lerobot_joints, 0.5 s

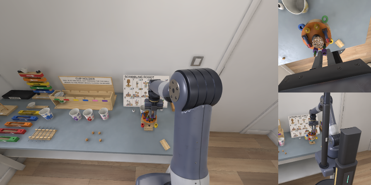R joints -11 34 85 2 71 9, 467 88 954, -19 0 -98, 1 -100 0, 17. Torso joints 493. Base. Camera 26 158 1528, 76 3 -65, 5 -100 0
{"j1.pos": -11.0, "j2.pos": 34.3, "j3.pos": 85.4, "j4.pos": 2.1, "j5.pos": 71.2, "j6.pos": 9.3, "grip.pos": 15, "t1.pos": 493.1, "forward.pos": 0.0, "left.pos": 0.0, "turn_left.pos": 0.0}

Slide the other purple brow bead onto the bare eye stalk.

{"j1.pos": -11.0, "j2.pos": 35.5, "j3.pos": 86.1, "j4.pos": 2.2, "j5.pos": 69.3, "j6.pos": 9.2, "grip.pos": 0, "t1.pos": 493.1, "forward.pos": 0.0, "left.pos": 0.0, "turn_left.pos": 0.0}
